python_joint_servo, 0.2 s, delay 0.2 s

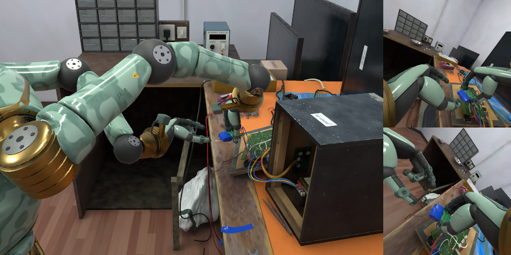R joints 115 -9 -35 56 -101 65 82, 537 -152 105, 5 -1 -100, 57 82 2, 20, tips 12 21 104, 18 54 105, 4 54 105. L joints 91 -19 60 82 23 95 22, 477 -111 117, 80 -54 -27, -57 -82 -1, 30, tips 13 -10 104, 13 -69 105, 5 -36 63. Torso joints 587. Camera -71 -603 517, 64 62 -47, 70 -72 0
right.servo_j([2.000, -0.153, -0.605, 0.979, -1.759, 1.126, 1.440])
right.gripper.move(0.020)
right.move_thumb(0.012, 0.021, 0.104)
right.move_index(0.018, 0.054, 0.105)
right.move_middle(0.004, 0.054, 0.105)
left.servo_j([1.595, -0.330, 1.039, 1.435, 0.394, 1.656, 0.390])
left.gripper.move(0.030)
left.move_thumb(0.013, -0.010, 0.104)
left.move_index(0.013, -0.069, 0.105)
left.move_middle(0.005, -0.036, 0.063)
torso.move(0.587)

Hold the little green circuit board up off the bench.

right.servo_j([1.998, -0.152, -0.603, 0.980, -1.757, 1.124, 1.435])
right.gripper.move(0.006)
right.move_thumb(0.014, 0.041, 0.098)
right.move_index(0.017, 0.041, 0.100)
right.move_middle(0.004, 0.047, 0.102)
left.servo_j([1.542, -0.336, 1.066, 1.360, 0.343, 1.628, 0.339])
left.gripper.move(0.029)
left.move_index(0.012, -0.068, 0.105)
left.move_middle(0.005, -0.036, 0.062)
torso.move(0.588)
